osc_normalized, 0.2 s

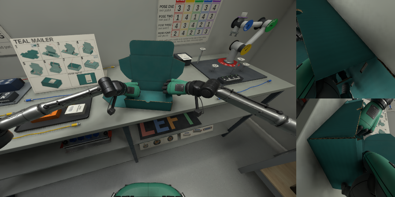R 586 -127 39, 71 0 -70, 9 99 9, 12, tips 11 40 120, 21 69 124, 4 67 124, -12 67 122, -27 69 109. L 604 95 16, 75 19 -63, -7 97 21, 0, tips 17 -36 106, 19 -51 109, 6 -47 63, -11 -44 55, -22 -42 51. Base. Head 0 36. Camera 159 0 415, 70 0 -71, 0 -100 0

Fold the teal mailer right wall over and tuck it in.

[-0.003, -0.009, -0.003, 0.096, -0.002, 0.006, 1.00, 0.000, 0.000, 0.000, -0.004, -0.009, -0.002, -0.001, -0.015, -0.008, 0.000, -0.006, 0.000, 0.000, -0.007, 0.000, 0.000, 0.000, 0.000, 0.000, 0.000, 0.000, 1.00, 0.000, 0.000, 0.000, 0.000, 0.000, 0.000, 0.000, 0.000, 0.000, 0.000, 0.000, 0.000, 0.000, 0.000, 0.000, 0.000, 0.000, 0.000, 0.000, 0.000]
